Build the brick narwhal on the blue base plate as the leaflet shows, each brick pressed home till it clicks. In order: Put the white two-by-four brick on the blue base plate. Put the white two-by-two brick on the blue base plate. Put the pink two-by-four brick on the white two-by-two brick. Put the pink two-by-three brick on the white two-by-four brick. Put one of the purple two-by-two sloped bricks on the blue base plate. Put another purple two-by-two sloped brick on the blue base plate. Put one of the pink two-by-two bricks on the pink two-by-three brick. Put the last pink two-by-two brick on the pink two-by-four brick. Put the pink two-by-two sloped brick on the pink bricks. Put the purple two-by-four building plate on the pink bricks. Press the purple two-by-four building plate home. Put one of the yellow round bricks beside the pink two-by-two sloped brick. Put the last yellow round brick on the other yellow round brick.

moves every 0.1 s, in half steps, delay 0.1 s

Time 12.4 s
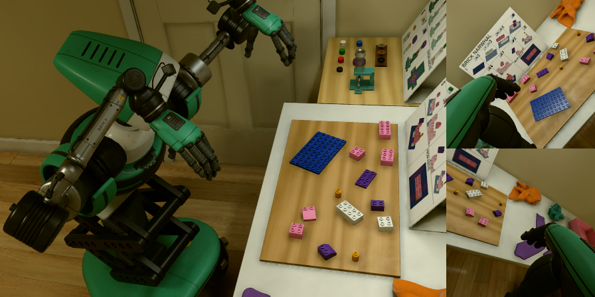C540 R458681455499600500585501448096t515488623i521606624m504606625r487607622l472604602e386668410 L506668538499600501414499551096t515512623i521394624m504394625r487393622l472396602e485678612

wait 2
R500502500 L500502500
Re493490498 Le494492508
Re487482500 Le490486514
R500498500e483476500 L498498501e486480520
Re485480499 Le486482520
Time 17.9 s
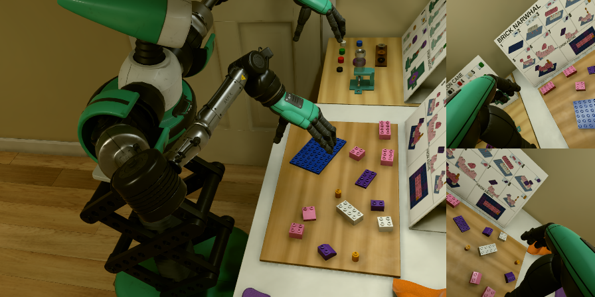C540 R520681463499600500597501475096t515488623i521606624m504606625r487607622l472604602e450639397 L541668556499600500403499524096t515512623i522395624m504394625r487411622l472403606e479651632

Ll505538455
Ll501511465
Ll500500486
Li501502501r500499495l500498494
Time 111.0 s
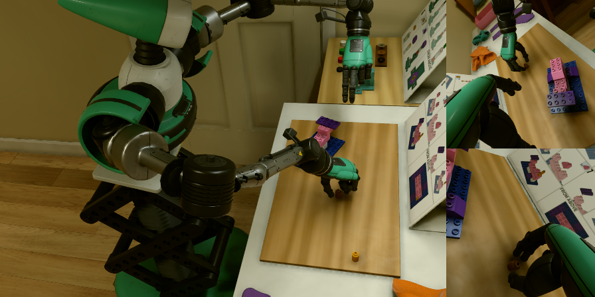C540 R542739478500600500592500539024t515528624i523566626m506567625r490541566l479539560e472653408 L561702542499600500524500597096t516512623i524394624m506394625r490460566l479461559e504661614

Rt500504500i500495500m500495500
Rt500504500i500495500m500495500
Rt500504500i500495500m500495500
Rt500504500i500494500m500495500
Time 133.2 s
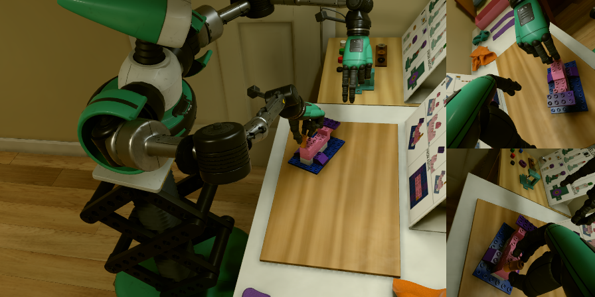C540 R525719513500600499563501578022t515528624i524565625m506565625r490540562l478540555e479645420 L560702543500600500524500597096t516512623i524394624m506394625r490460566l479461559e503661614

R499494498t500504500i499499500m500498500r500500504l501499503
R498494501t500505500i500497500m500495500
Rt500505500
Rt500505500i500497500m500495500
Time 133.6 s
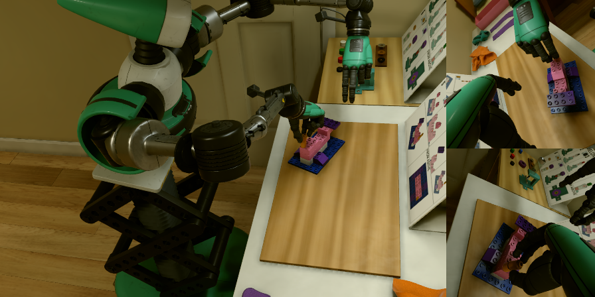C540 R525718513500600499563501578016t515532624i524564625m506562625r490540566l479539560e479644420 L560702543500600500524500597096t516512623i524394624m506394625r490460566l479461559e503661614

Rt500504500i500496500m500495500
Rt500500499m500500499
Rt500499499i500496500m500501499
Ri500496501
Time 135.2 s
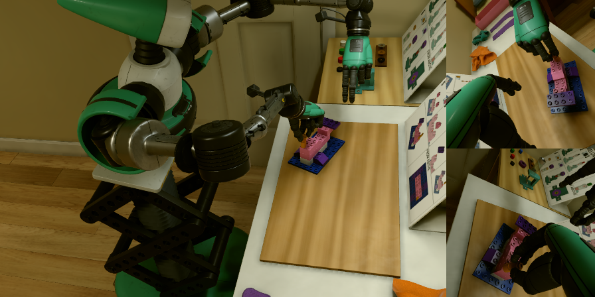C540 R525718513500600499563501578008t515535624i524555625m506560625r491540560l479539554e479644420 L560702543500600500524500597096t516512623i524394624m506394625r490460566l479461559e503661614

Rm500496498
hold
Rt501509497r499501499l500501499
hold
hold
Ri499496498r500501499l500501499
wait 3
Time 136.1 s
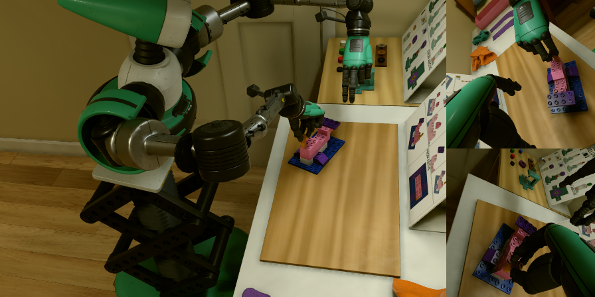C540 R525718513500600499563501578007t515535624i524555625m506560625r490542556l478542551e479644420 L560702543500600500524500597096t516512623i524394624m506394625r490460566l479461559e503661614

hold
hold
hold
hold
hold
hold
hold
hold
hold
Rt500508498i499497499m500495498r500501500
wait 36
Ri500498499m500494497
hold
hold
hold
hold
hold
hold
hold
hold
hold
hold
hold
hold
hold
hold
hold
hold
hold
hold
hold
hold
hold
hold
hold
hold
hold
hold
hold
hold
hold
hold
hold
hold
hold
hold
Rt501509497
hold
hold
hold
R499500503491500493500
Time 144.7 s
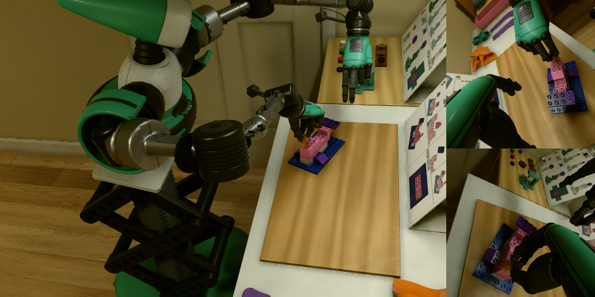C540 R525718513500600499563501578007t515535624i524555625m506560625r490543556l478542551e479644420 L560702542500600500524500597096t516512623i524394624m506394625r490460566l479461559e503661614

R496500506484500484500
R494500506479500482500
R494502506479500482500
hold
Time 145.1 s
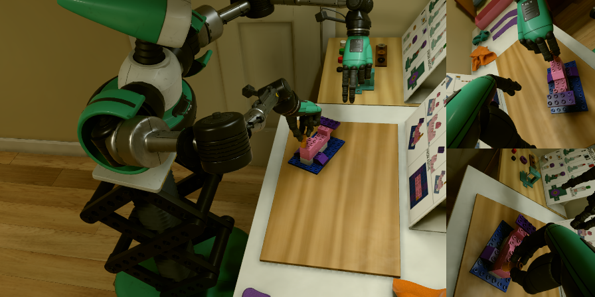C540 R524718514508599490563503578007t515535624i524555625m506560625r490543556l478542551e481641423 L560702543500600500524500597096t516512623i524394624m506394625r490460566l479461559e503661614

R499500503496502495500
hold
hold
hold
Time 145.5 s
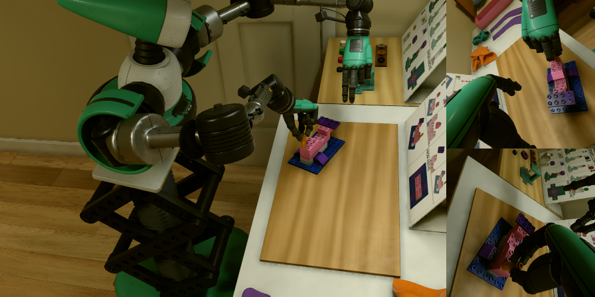C540 R524718514513598484564504577007t515535624i524555625m506560625r490543556l478542551e482639426 L560702543500600500524500597096t516512623i524394624m506394625r490460566l479461559e503661614

hold
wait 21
R500502500
R500506500
R497508499
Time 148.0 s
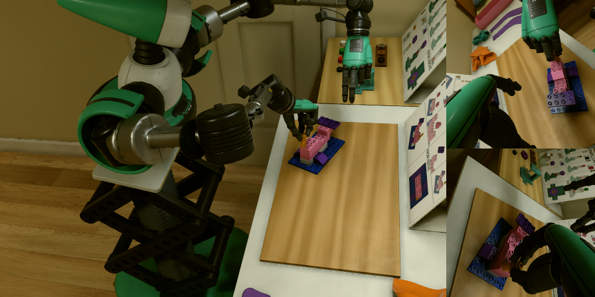C540 R524718514514598484564504577007t515535624i524555625m506560625r490543556l478542551e482639426 L560702543500600500524500597096t516512623i524394624m506394625r490460566l479461559e503661614

R499510498t500510497m499493497
Rt500512496i499496499m499492496
R500508500t501513495
hold
hold
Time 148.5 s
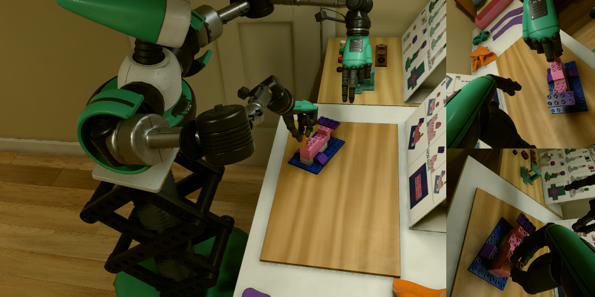C540 R524719514514598484564503577006t515535623i524554625m506559624r490543556l478542551e482640426 L560702543500600500524500597096t516512623i524394624m506394625r490460566l479461559e503661614

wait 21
Rt500514496m500493498
hold
hold
R501506497t500513496
R501504497t500506498i499498499m500497498
R501502497t500499500i500500499m500499500
Ri500501500m500501500
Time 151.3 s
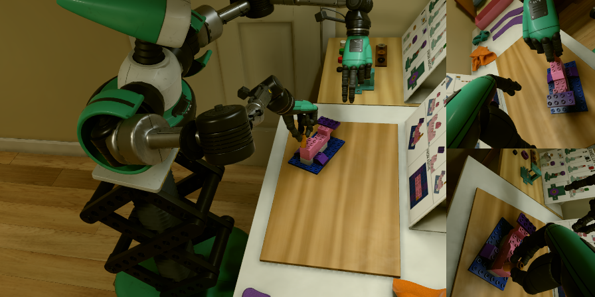C540 R524719514514598484564503577006t515535624i524554625m506559624r490543556l478542551e482640426 L560702543500600500524500597096t516512623i524394624m506394625r490460566l479461559e503661614

R499500498t500498500i500502500m500502500
R499494498t500498500i500502501m500502500
R500482500t500497500i500503500m500503500e494484502 Le500502500
R500458500498498501500t500494500i501512500m500507500r500500503l500499501
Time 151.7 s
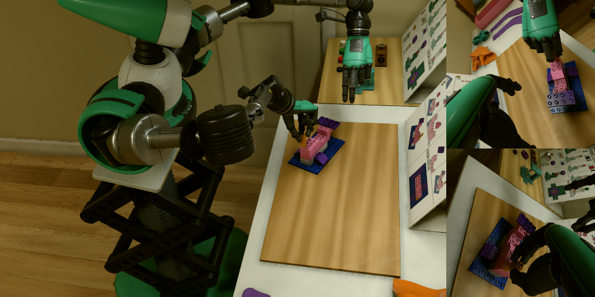C540 R524718514513598484564504577012t515532624i524557625m506562624r490543556l478542551e482640426 L560702543500600500524500597096t516512623i524394624m506394625r490460566l479461559e503661614

R495436498t500498501i500508500m500503501l501497503
R483420482t500494500i500510500m500507500r500498505l501498505
R471418466t500490500i499510500m501511500r500499503e452460459
R463438456t500484500i499514500m501516500l500500502
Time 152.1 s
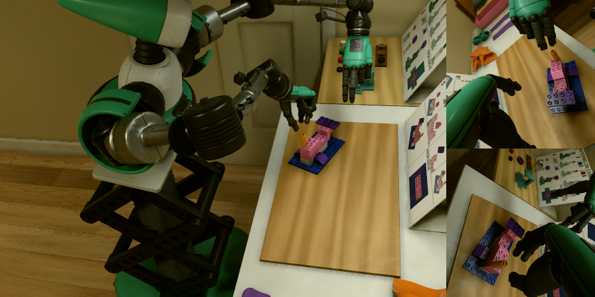C540 R523707513513598484563504577024t514528624i524567625m506567625r490542560l479539554e478633424 L561702543499600500524500597096t516512623i524394624m506394625r490460566l479461559e503661614

R463466456t500484500i500514500m500514500r500498504l500500502
R475488471m500507500
Rl500500502
Rr500500502l500500502
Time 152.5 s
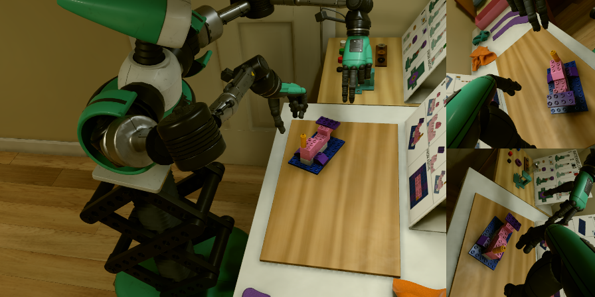C540 R516698504514598484563504577059t514510624i524584625m506584625r490540565l479539557e469630415 L560702542500600500524500597096t516512623i524394624m506394625r490460566l479461559e503661614

hold
Rl501500502
hold
hold
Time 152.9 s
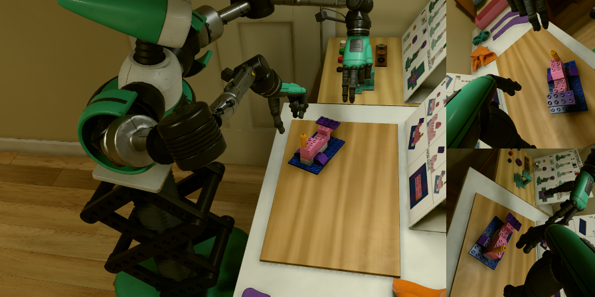C540 R516698505513598484563504577061t514509624i524584625m506584625r490540566l479539559e469630415 L560702543500600500524500597096t516512623i524394624m506394625r490460566l479461559e503661614

hold
hold
hold
hold
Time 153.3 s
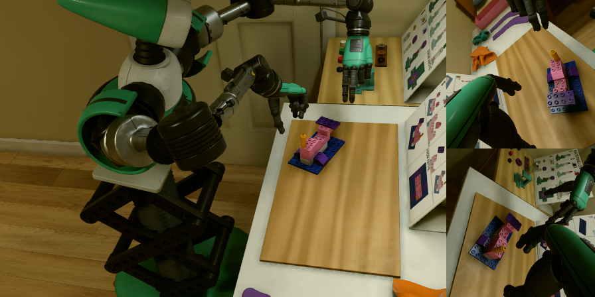C540 R516698504513598484563504577061t514509624i524584625m506584625r490540566l479539560e469630415 L560702543500600500524500597096t516512623i524394624m506394625r490460566l479461559e503661614

hold
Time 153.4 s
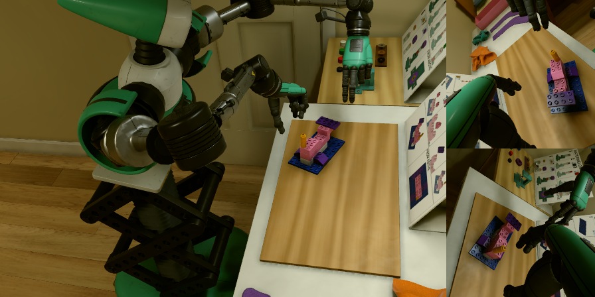C540 R516698504513598484563504577061t514509624i524584625m506584625r490540566l479539560e469630415 L560702543500600500524500597096t516512623i524394624m506394625r490460566l479461559e503661614

hold
hold
hold
hold
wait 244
done
